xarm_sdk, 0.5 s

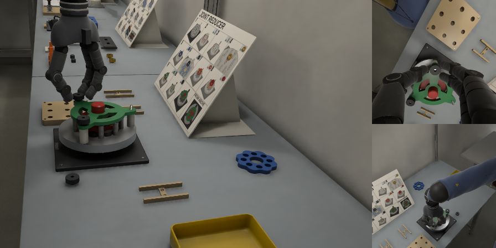R 467 -408 119, 0 0 -100, 97 23 0, 27, tips 0 -26 177, 15 23 179, -15 24 178. Base. Camera 141 -1259 450, 56 72 -41, 81 -58 8
arm.set_servo_cartesian([466.8, -408.4, 118.9, -180.0, 0.1, 103.4])
arm.set_gripper_position(150)
arm.move_thumb(0.0, -25.7, 177.3)
arm.move_index(15.2, 23.3, 178.5)
arm.move_middle(-15.2, 24.0, 178.2)
base.move(0.0, 0.0, 0.0)

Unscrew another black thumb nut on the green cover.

arm.set_servo_cartesian([467.4, -407.8, 118.0, -180.2, -0.2, 78.7])
arm.set_gripper_position(16)
arm.move_thumb(0.0, -16.8, 176.8)
arm.move_index(15.2, 16.1, 177.9)
arm.move_middle(-15.2, 18.9, 178.4)
base.move(0.0, 0.1, 0.0)
